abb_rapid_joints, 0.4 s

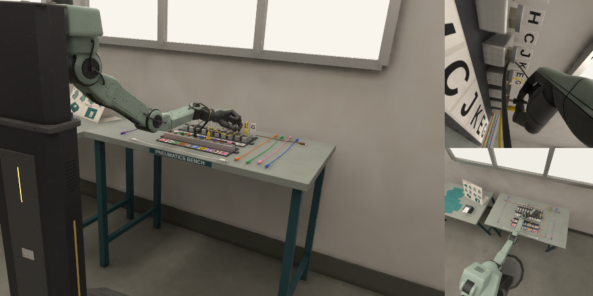R joints 10 50 44 -71 -47 9, 863 -338 932, -3 -92 -40, 97 -12 21, 0, tips 20 43 128, 25 67 130, 8 54 75, -13 51 67. Torso joints 550. Base. Camera -867 -839 1400, 90 31 -31, 35 -94 7
MoveAbsJ [10.3,49.7,44.0,-71.0,-47.0,8.6], vmax, fine, tool0;
g_MoveTo 0.0;
Set_thumb [19.9,43.3,127.7];
Set_index [25.2,66.7,129.7];
Set_middle [8.0,53.9,75.4];
Set_ring [-13.4,51.3,67.3];
Set_torso [549.6];
Set_base [0.0,0.0,0.0];

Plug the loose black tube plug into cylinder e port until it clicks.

MoveAbsJ [10.3,49.9,41.6,-72.8,-46.4,11.2], vmax, fine, tool0;
Set_thumb [26.6,69.9,111.8];
Set_index [30.4,41.7,112.8];
Set_middle [8.0,53.1,76.0];
Set_ring [-13.4,50.9,67.5];
Set_base [-0.1,0.0,0.0];
